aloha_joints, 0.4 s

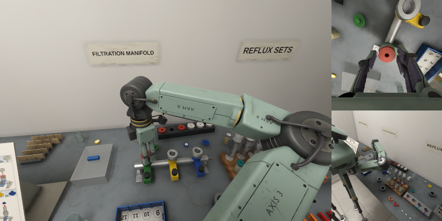R joints 64 111 -67 128 -59 94 135, 554 41 963, 0 0 -100, -91 -42 0, 49. Torso joints 605. Base. Camera 245 -7 1353, 83 -7 -55, -8 -100 0
[1.117, 1.934, -1.162, 2.233, -1.036, 1.645, 2.352, 0.41, 0.605, 0.000, 0.000, 0.000]

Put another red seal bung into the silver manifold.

[1.117, 1.952, -1.131, 2.200, -1.005, 1.670, 2.338, 0.41, 0.605, 0.000, 0.000, 0.000]
